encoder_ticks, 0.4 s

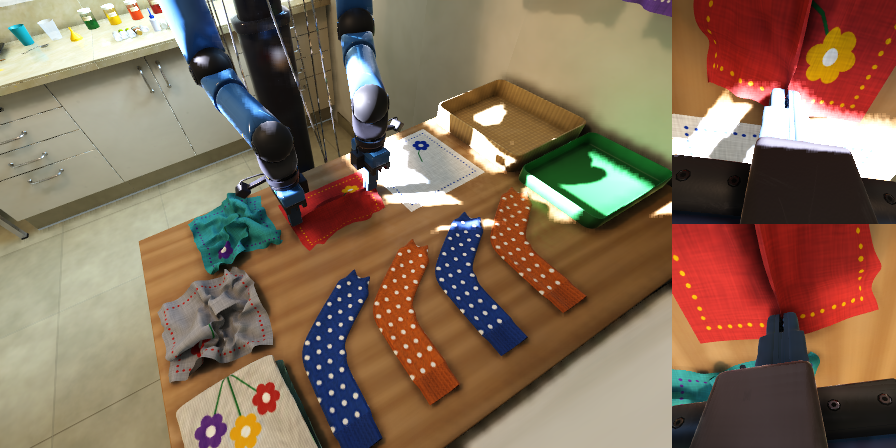R joints -8 8 84 0 -92 -86, 483 -157 29, 0 0 -100, 100 8 0, 2. L joints -22 10 81 0 -91 -64, 468 58 29, 0 0 -100, -100 -7 0, 2. Torso joints 770. Base. Camera 992 -231 601, -60 21 -77, 42 90 -8
1953,2139,3001,2048,1007,1069,2,1796,2160,2974,2049,1014,1324,2,770,0,0,2048

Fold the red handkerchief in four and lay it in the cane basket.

1956,2131,3099,2048,917,1095,0,1801,2169,3052,2051,923,1294,0,770,0,0,2048
